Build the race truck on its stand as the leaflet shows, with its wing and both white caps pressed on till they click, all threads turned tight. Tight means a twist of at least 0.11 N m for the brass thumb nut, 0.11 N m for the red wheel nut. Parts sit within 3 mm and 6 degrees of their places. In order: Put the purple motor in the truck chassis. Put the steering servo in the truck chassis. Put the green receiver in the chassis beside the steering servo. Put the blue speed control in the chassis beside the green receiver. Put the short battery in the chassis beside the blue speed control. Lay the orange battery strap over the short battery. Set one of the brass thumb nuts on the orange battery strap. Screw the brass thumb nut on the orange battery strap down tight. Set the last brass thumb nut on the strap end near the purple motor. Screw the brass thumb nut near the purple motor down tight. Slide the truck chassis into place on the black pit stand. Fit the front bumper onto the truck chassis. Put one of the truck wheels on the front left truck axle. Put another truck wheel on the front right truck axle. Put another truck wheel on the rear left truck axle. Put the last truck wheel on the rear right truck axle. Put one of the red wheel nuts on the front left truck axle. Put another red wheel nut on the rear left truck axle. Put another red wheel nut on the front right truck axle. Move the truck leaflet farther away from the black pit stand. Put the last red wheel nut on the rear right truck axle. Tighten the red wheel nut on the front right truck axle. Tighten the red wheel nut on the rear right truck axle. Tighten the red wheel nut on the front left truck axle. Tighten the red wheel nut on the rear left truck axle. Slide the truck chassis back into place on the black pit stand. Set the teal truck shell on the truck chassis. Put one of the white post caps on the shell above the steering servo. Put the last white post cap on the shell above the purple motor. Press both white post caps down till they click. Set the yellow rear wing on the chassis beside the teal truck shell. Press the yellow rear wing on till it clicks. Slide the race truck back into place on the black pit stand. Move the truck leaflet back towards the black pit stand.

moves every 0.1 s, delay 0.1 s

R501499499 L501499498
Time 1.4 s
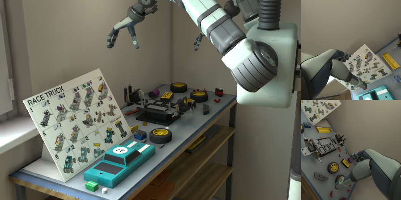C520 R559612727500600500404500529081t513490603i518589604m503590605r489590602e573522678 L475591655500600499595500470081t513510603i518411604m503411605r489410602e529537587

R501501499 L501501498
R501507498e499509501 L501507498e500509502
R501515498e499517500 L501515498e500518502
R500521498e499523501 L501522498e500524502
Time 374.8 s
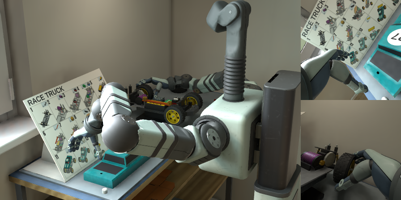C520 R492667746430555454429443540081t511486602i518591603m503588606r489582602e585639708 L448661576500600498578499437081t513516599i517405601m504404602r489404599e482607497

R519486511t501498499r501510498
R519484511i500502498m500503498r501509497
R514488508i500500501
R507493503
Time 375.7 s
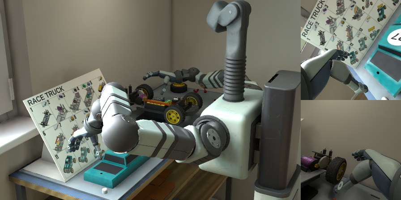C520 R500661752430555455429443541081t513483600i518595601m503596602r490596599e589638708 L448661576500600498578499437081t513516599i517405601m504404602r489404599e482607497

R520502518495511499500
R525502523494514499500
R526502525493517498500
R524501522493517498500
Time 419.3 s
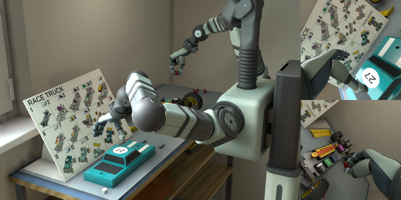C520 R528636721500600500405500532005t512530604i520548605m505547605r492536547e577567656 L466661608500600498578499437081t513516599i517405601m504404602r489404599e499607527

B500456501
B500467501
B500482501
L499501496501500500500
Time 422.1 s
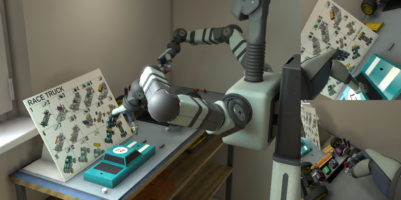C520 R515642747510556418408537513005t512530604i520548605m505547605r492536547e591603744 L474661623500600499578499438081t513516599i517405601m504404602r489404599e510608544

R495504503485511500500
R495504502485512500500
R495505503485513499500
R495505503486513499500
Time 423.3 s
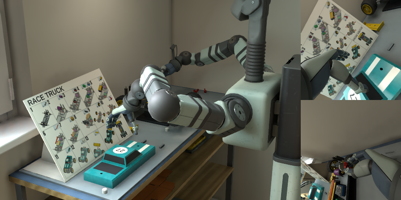C520 R501652754458501409425555536005t512530604i520548605m505547605r492536547e598616752 L474661623500600499578499438081t513516599i517405601m504404602r489404599e509608544

R485531504491511499500
R490530500494507499500
R495526497
R498520495
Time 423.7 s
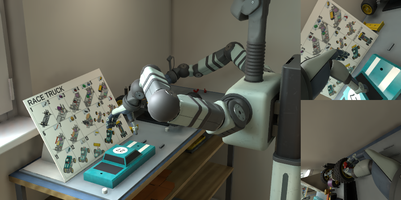C520 R496665755448493415429560538005t512530604i520548605m505547605r492536547e594624753 L474661623500600499578499438081t513516599i517405601m504404602r489404599e509608544

R499515495
R500508497
hold
hold
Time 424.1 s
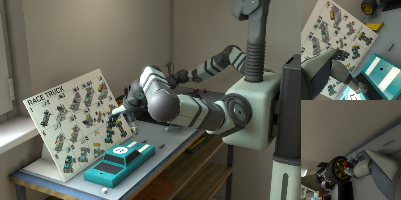C520 R496669754449493414429560538005t512530604i520548605m505547605r492536547e593626753 L474661623500600499578499438081t513516599i517405601m504404602r489404599e510608544

hold
hold
hold
R500499498
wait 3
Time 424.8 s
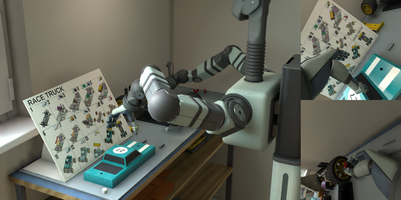C520 R496669753449494414429560538005t512530604i520548605m505547605r492536547e593626753 L474661623500600499578499438081t513516599i517405601m504404602r489404599e509608544

hold
R500498498500500499500
R499498496
R498499494
R498500493
R497500494
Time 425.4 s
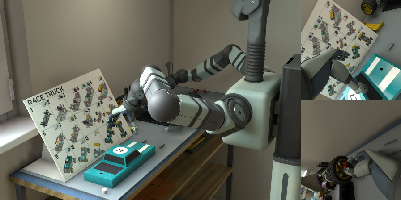C520 R495669752448494415430560538005t512530604i520548605m505547605r492536547e592625752 L474661623500600499578499438081t513516599i517405601m504404602r489404599e509608544

R498499496
hold
Rt503510497i498491497
hold
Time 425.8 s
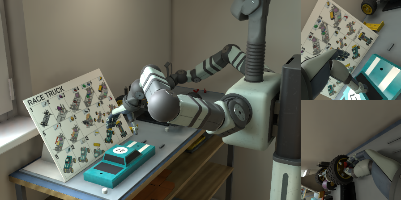C520 R494669751448494414430560538005t512530604i520548605m505547605r492536547e591624752 L474661623500600499578499438081t513516599i517405601m504404602r489404599e509608544

R501499499
R501499498
R500499497
R499499497
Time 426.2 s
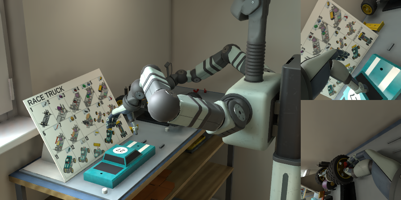C520 R494669750448494415430560538005t512530604i520548606m505546604r492536547e591624752 L474661623500600499578499438081t513516599i517405601m504404602r489404599e509608544

R499499496
hold
hold
hold
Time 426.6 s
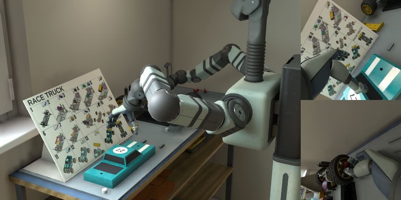C520 R494669750448494415430560538007t512528605i520549606m505547605r492536547e591624752 L474661623500600499578499438081t513516599i517405601m504404602r489404599e509608544

Rt501505499i499496499m500499500
R501498498t500499500i500499500m500500501
Ri500501500m500501500
hold
Rt500499500i500501500m500501500
Rm500502500
Rt500495500i500505499m500506500
Ri500506499m500508500r500499504
Rt501497500
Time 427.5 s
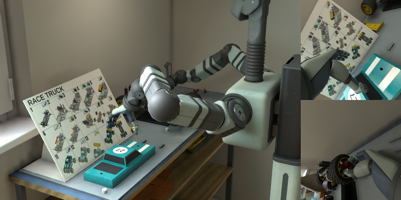C520 R493669750449494414430560538016t512525605i520554605m505553605r492536548e591624752 L474661623500600499578499438081t513516599i517405601m504404602r489404599e510608544

R501499499i500501500m501502500r500499505
Rr500499504
Rr500499504
R502499501m500500501
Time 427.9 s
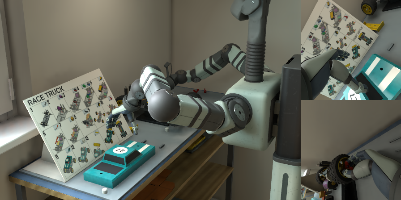C520 R493669749449494414430560538019t513524605i520555605m505555605r492534553e591624752 L474661623500600499578499438081t513516599i517405601m504404602r489404599e510608544

R504499503
R507500508
R511501515
R514501520
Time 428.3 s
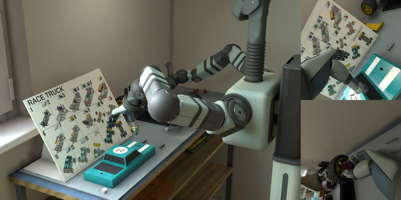C520 R496669753449494414430560538019t513524605i520555605m505555606r492534555e593625753 L474661623500600499578499438081t513516599i517405601m504404602r489404599e509608544

R515501522
R512500517
hold
R502499501
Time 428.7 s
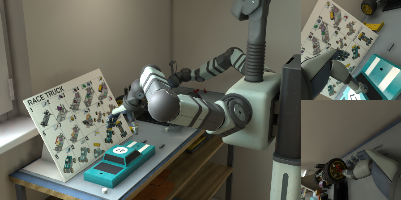C520 R500669760448494415430560538019t513524605i520555605m505555606r492534555e595629754 L474661623500600499578499438081t513516599i517405601m504404602r489404599e509608544

hold
hold
hold
R510494505504499499500t500498500i500502500m500501500
R520488511509498497500t500497500m500502500
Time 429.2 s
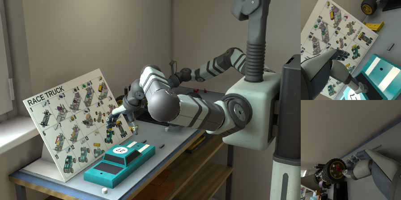C520 R501669761449496414430560539020t513523605i520555605m505555606r492534555e596628754 L474661623500600499578499438081t513516599i517405601m504404602r489404599e510608544

R529483517513498494500i500502500
R533483520515498493500
R534485521517497493500
R531490518517497492500
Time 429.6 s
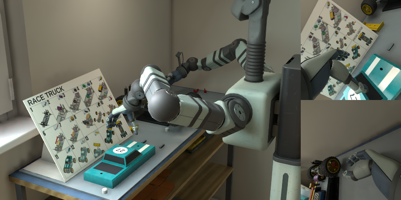C520 R514663769452518414434557549024t512521605i520557605m505557606r492534555e603616753 L475661623500600499578499438081t513516599i517405601m504404602r489404599e509608544

R525493514517497492500e499473490
R521495511517498492500
R517495509517498493500
R515496507517499493500
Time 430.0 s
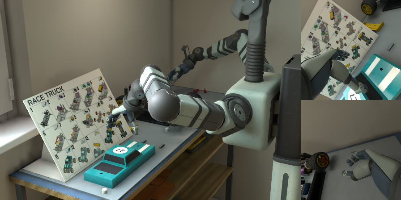C520 R523662775458544420438550560024t512521605i520557605m505557606r492534555e602604748 L474661623500600499578499438081t513516599i517405601m504404602r489404599e509608544

R514496507517499492500
R514497507517499492500
R513498506517499492500
R513498506517499492500
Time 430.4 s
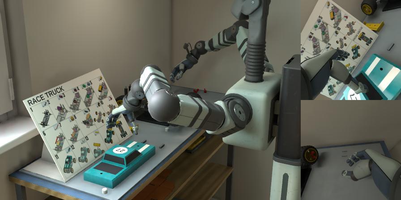C520 R528662778464563431442542569024t512521605i520557605m505557606r492534555e600595743 L474661623500600499578499438081t513516599i517405601m504404602r489404599e509608544

R513498506517500492500
R513499506517500492500
R513499506516500492500
R514499506516500491500
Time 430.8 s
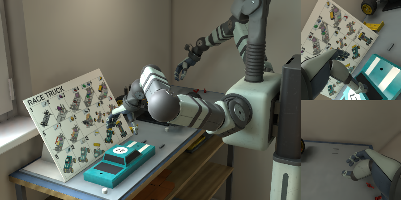C520 R534663782474583452446529579024t512521605i520557605m505557606r492534555e592585731 L474661623500600499578499438081t513516599i517405601m504404602r489404599e509608544

R515499507516501491500
R515500507516501491500
R517502508516501491500
R520504510516501490500
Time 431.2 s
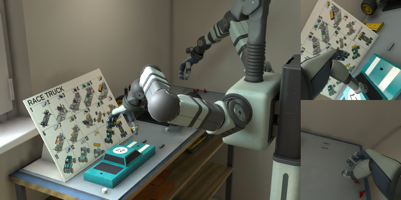C520 R541663786484595473450516585024t512521605i520557605m505557606r492534555e586580722 L474661623500600499578499438081t513516599i517405601m504404602r489404599e509608544

R524508513516502490500
R527512515515502491500
R527514515513502492500
R524513514511501494500
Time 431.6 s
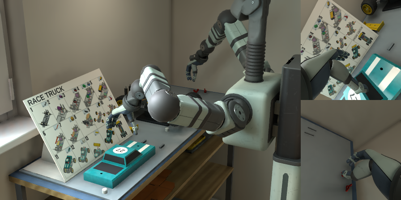C520 R551668793497600494453504588024t512521605i520557605m505557606r492534555e579581718 L474661623500600499578499438081t513516599i517405601m504404602r489404599e509608544

R514508508
R506503503502500499500
hold
hold
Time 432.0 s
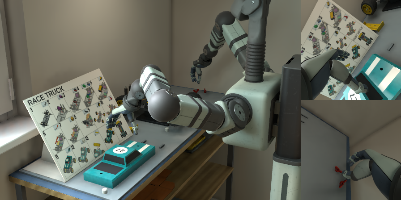C520 R555670796499600500453500589024t512521605i520557605m505557606r492534555e578582719 L474661623500600499578499438081t513516599i517405601m504404602r489404599e509608544

R500511499500501500500
R500523500
R501526500
R500522500
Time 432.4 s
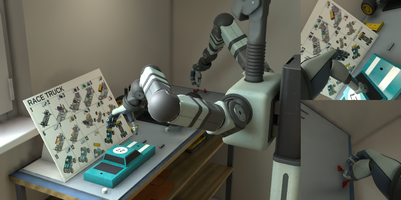C520 R555678796500600500454500589024t512521605i520557605m505557606r492534555e576585722 L474661623500600499578499438081t513516599i517405601m504404602r489404599e509608544

R501518499
R501515499
R501509499
hold
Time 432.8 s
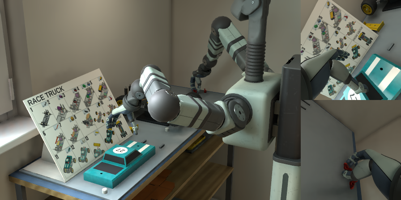C520 R554684796499600500454500589024t512521605i520557605m505557605r492534555e575588724 L474661623500600499578499438081t513516599i517405601m504404602r489404599e509608544

Rm500501500
hold
Rt500503500i500499500m500498500
Rt500505500i500496500m500495500
hold
Rt500506500i500495500m500494500
Rt500506500i500495500m500495500
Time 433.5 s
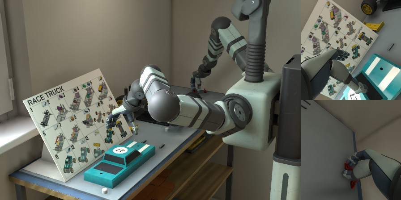C520 R555684795499600499454500589018t512523605i520554605m505553605r492534555e575588724 L474661623500600499578499438081t513516599i517405601m504404602r489404599e509608544

Rt500507500i500495500m500494500
Rt500508499i500495500m500494500
Rt500510499i500495500m500494500
Rt500509499i500495500m500495500
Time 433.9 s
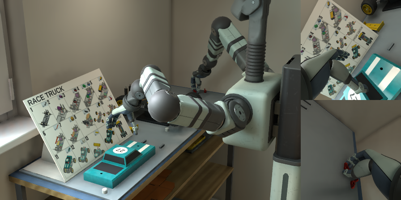C520 R555684795500600499454500589010t512525606i520549605m505547606r492534555e575588724 L474661623500600499578499438081t513516599i517405601m504404602r489404599e509608544

Rt500505499i500495500m500499499
Rt501510497i499498499m499497498
Rt501514496i499497498m499495497r500500498
R501501501t502518494i498496497m499493497
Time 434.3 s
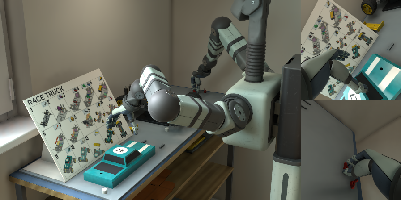C520 R555684795500600499454500589006t512526606i520545606m505545606r492534555e575588724 L474661623500600499578499438081t513516599i517405601m504404602r489404599e509608544

R501498501i499495498m500494497r500500497e495502498
R501494501i499494498m500494497e496499496
R500485500t501514495i498492497r500500498e500494493
R501476499m499493497r500500498e505489491
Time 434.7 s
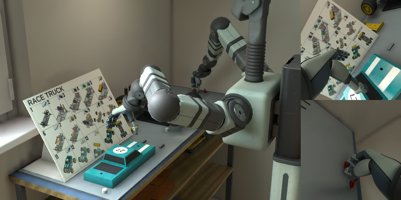C520 R554682796500600499454500589004t513529605i521547606m505544606r492534552e574587723 L474661623500600499578499438081t513516599i517405601m504404602r489404599e509607544

R501472499e506488489
R501474500t501514496r500500498e505489490
R501484500e503493494
R501494500r500501498e501498498
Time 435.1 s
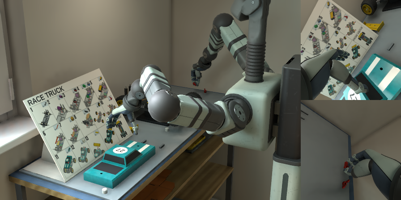C520 R555672796500600500454500589004t512529605i520547606m504544606r492534550e577583719 L474661623500600499578499438081t513516599i517405601m504404602r489404599e509607544

hold
hold
R504479498
R508460495r500501499
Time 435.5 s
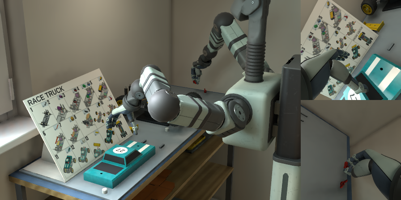C520 R555671796500600499454500589004t512529605i520547606m504544606r492535548e578581717 L474661623500600499578499438081t513516599i517405601m504404602r489404599e510608544

R513450492
R516452490
R521456489
R524463487
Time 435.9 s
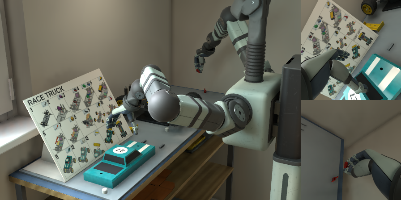C520 R560651793499600500454500589004t512529605i520547606m504544606r492536547e585573708 L474661623500600499578499438081t513516599i517405601m504404602r489404599e509608544

R518477491
R508491496
Rt500514496
hold
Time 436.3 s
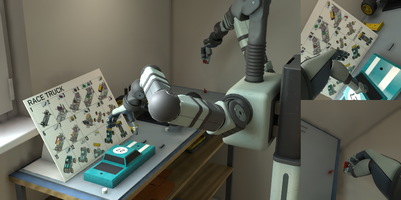C520 R566643790500600500454500589004t512529605i520547606m504544606r492536547e589570704 L474661623500600499578499438081t513516599i517405601m504404602r489404599e509608544

hold
hold
B500502500
B499508500
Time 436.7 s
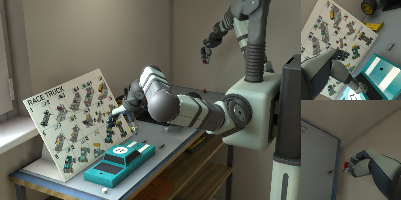C520 R566643790500600500454500589004t512529605i520547606m504544606r492536547e588570704 L474661623500600499578499438081t513516599i517405601m504404602r489404599e509608544

B497516500
B496525500
B495533500
B494541499
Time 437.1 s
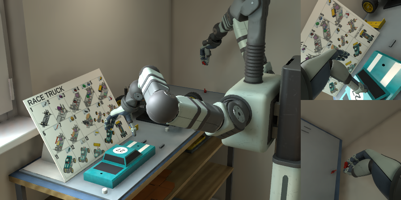C520 R563644783500600499454500589004t512529605i520547606m504544606r492536547e585570695 L472660617500600498578499438081t513516599i517405601m504404602r489404599e506608535

B492548499
B491554499
B491559500
B490564500
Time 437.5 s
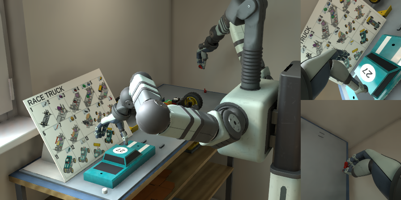C520 R557644764500600500454500589004t512529605i520547606m504544606r492536547e578570674 L465661597500600499578499437081t513516599i517405601m504404602r489404599e499608515

B489568500
B489570499
B489571499
B489571500
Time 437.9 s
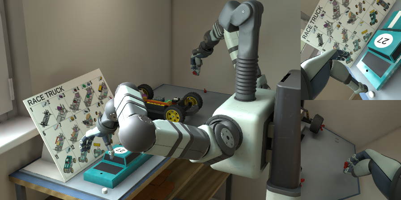C520 R547643736500600500455500589004t512529605i520547606m504544606r492536547e568570647 L455661570500600499578499437081t513516599i517405601m504404602r489404599e488608487

B488571500
B489570500
B489568499
B490563499
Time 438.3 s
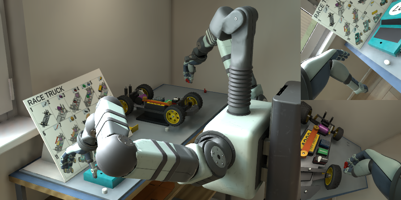C520 R537644708500600500455500589004t512529605i520547606m504544606r492536547e558570619 L445661542500600499578499437081t513516599i517405601m504404602r489404599e478608459

B491557499
B492552500
B493545500
B494539500
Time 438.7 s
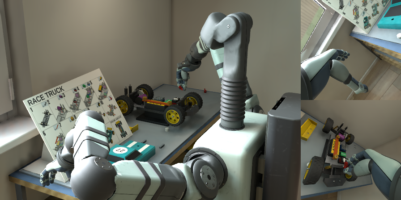C520 R529643685500600500455500589004t512529605i520547606m504544606r492536547e551570598 L437661519500600499578499437081t513516599i517405601m504404602r489404599e471608439

B495532500
B496523500
R502500501500500500500 B498514500
hold
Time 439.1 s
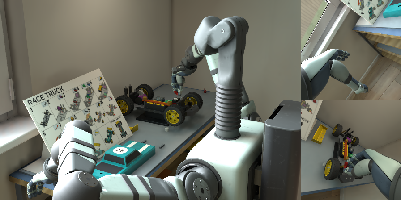C520 R524643673500600500455500589004t512529605i520547606m504544606r492536547e547570588 L432661507500600499578499437081t513516599i517405601m504404602r489404599e467607429

Rt500513495i498491496
R501501502
hold
hold
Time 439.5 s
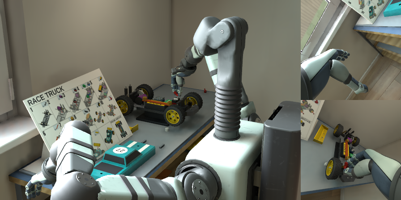C520 R524644674500600500455500589004t511528605i519545605m504544606r492536547e547570588 L432661508500600499578499437081t513516599i517405601m504404602r489404599e467608428

hold
Re485506500
Re471513501
Re464518502
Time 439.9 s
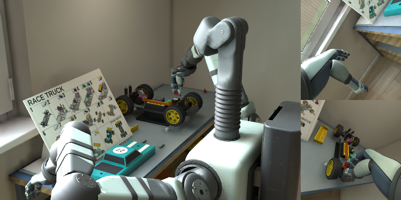C520 R524643674500600500455500589004t510528605i519545605m504544606r492536547e545571588 L432661507500600499578499437081t513516599i517405601m504404602r489404599e467608428

R500499500e466520504
Re468522506
R502499500t502515496i499493498e471524508
Re472526510
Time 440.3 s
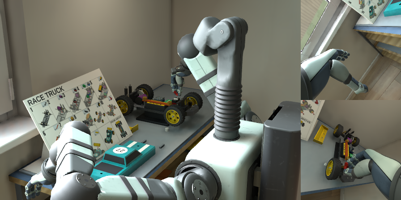C520 R524643674500600500455500589004t510528605i519545605m504544606r492536547e531579589 L432661507500600499578499437081t513516599i517405601m504404602r489404599e467608428

Re474528512
Re477529513
Rt502513496i498491496e480530514
R501499499500500500500e484530515
